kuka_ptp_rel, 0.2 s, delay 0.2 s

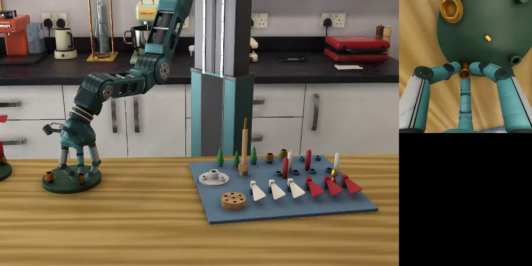R joints -16 30 69 -14 -61 -158, 596 128 42, 0 0 -100, -100 5 0, 18, tips 0 -18 152, 14 8 152, -15 8 152. Torso joints 773. Base. Camera 1215 1168 600, -68 -65 -35, -69 72 1

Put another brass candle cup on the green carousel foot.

PTP_REL {A1 0.00, A2 0.05, A3 -0.02, A4 0.00, A5 -0.04, A6 -0.01}
GRIP(25.1)
SET_thumb({thumb_x 0.0, thumb_y -3.5, thumb_z 0.1})
SET_index({index_x 3.8, index_y 2.7, index_z 0.3})
SET_middle({middle_x -3.4, middle_y 1.8, middle_z 0.3})
